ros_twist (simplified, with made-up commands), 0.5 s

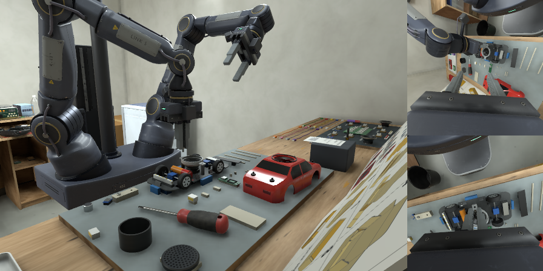R 366 8 102, 0 0 -100, 17 98 0, 8. L 428 161 308, -1 -70 -71, 1 71 -70, 56. Base. Camera 882 -495 298, -64 74 -23, 76 65 -1

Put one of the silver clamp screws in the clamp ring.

right_twist: {linear: {x: 0.000, y: 0.001, z: -0.011}, angular: {x: 0.00, y: 0.00, z: 0.00}}
right_gripper: {position: 0.000}
left_twist: {linear: {x: 0.000, y: 0.000, z: 0.000}, angular: {x: 0.00, y: 0.00, z: 0.00}}
left_gripper: {position: 0.056}
cmd_vel: {linear: {x: 0.000, y: 0.000}, angular: {z: 0.000}}
